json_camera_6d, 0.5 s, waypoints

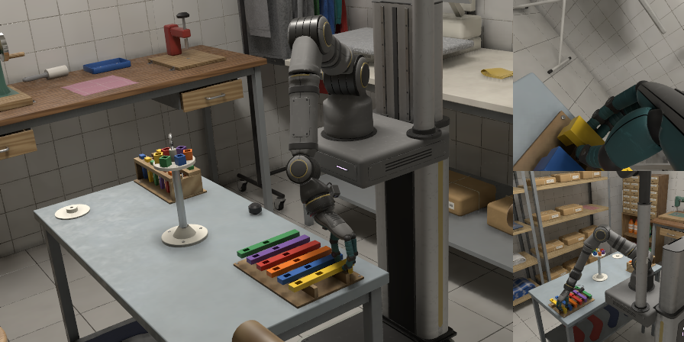R 187 196 1513, 8 96 28, 55 19 -81, 18, tips 13 23 104, 18 52 105, 3 54 105. Base. Camera 775, -9 -93 -35
{"arm": {"position": [0.187, 0.196, 1.513], "rotation": [0.830, -0.218, 0.513, 0.552, 0.192, -0.812], "gripper": 0.018, "thumb": [0.013, 0.023, 0.104], "index": [0.018, 0.052, 0.105], "middle": [0.003, 0.054, 0.105]}, "base": [0.000, 0.000, 0.000]}

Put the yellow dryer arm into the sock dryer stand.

{"arm": {"position": [0.184, 0.170, 1.503], "rotation": [0.836, -0.216, 0.505, 0.544, 0.203, -0.814], "gripper": 0.000, "thumb": [0.015, 0.041, 0.098], "index": [0.017, 0.042, 0.101], "middle": [0.003, 0.047, 0.103]}, "base": [0.000, 0.000, 0.000]}
